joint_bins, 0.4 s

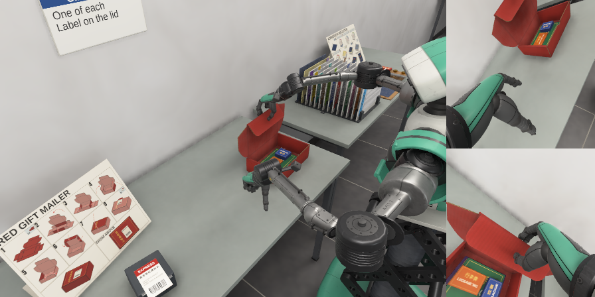R joints 96 28 -86 85 52 -74 66, 639 -70 231, 9 -1 -100, 99 -8 9, 21, tips 15 32 122, 23 68 125, 6 68 125, -10 40 59, -21 40 54. L joints 108 85 -109 116 92 -49 -10, 452 299 149, -4 4 -100, -78 62 6, 96, tips 15 12 123, 24 -101 126, 7 -107 125, -10 -40 66, -21 -39 59. Torso joints 253. Base. Camera 62 977 930, 50 -63 -59, -81 -59 -6

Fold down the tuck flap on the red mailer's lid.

125 127 127 126 126 131 128 64 129 129 127 128 128 128 128 128 128 128 129 129 128 128 129 128 128 128 128 128 128 128 255 128 128 128 128 128 128 128 128 128 128 128 128 128 128 128 128 128 128 128
